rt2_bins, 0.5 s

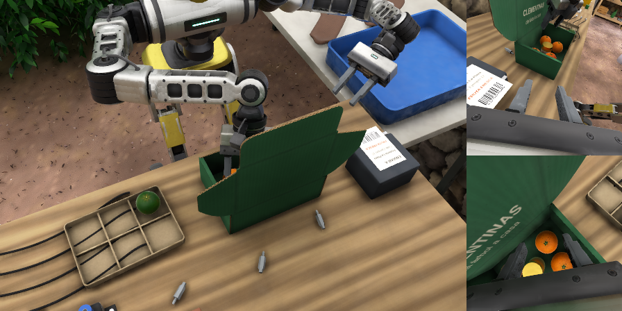R 564 -82 969, 39 -20 -90, -44 -90 0, 63. L 445 234 1000, 29 -82 -49, -94 -34 1, 41. Camera 1004 -308 1724, -55 24 -80, 39 92 2

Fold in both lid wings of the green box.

0 124 103 149 134 118 183 186 152 123 136 147 134 132 185
